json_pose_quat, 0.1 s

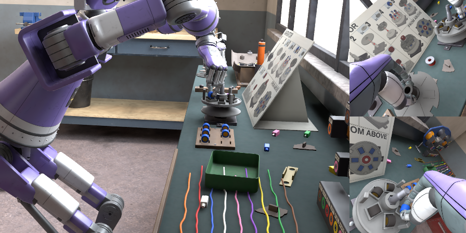R 474 10 97, -13 -6 -99, 48 -88 -1, 3, tips 15 33 124, 16 58 126, 7 44 63, -10 42 56. L 474 308 113, 0 0 -100, -87 50 0, 16, tips 15 -30 124, 24 -61 125, 6 -61 125, -10 -43 55. Base. Camera 448 -1292 400, -7 96 -29, 100 7 2
{"right": {"position": [0.474, 0.010, 0.097], "rotation": [0.015, 0.966, 0.249, -0.069], "gripper": 0.003, "thumb": [0.015, 0.033, 0.124], "index": [0.016, 0.058, 0.126], "middle": [0.007, 0.044, 0.063], "ring": [-0.010, 0.042, 0.056]}, "left": {"position": [0.474, 0.308, 0.113], "rotation": [0.001, 0.500, -0.866, -0.001], "gripper": 0.016, "thumb": [0.015, -0.030, 0.124], "index": [0.024, -0.061, 0.125], "middle": [0.006, -0.061, 0.125], "ring": [-0.010, -0.043, 0.055]}, "base": [0.000, 0.000, 0.000]}

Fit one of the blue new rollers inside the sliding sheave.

{"right": {"position": [0.474, 0.010, 0.088], "rotation": [0.015, 0.966, 0.249, -0.068], "gripper": 0.000, "thumb": [0.016, 0.045, 0.121], "index": [0.018, 0.046, 0.122]}, "left": {"position": [0.473, 0.307, 0.114], "gripper": 0.001, "thumb": [0.017, -0.049, 0.118], "index": [0.022, -0.053, 0.122], "middle": [0.006, -0.049, 0.119]}}
